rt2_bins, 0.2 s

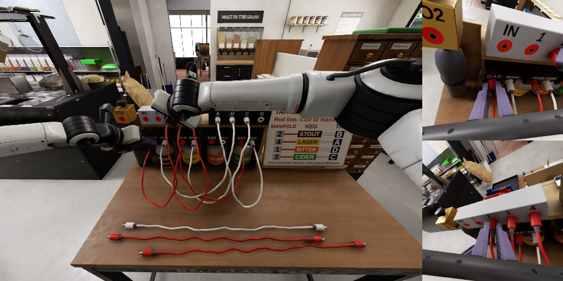R 633 156 291, 71 42 -57, 2 -82 -58, 16. L 636 252 182, 71 -25 -66, -1 -94 34, 16. Base. Head 0 35. Camera 159 0 533, 82 0 -57, 0 -100 0

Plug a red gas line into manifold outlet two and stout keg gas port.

0 128 128 128 128 128 128 201 128 128 128 128 128 128 201 128 128 128 128 128
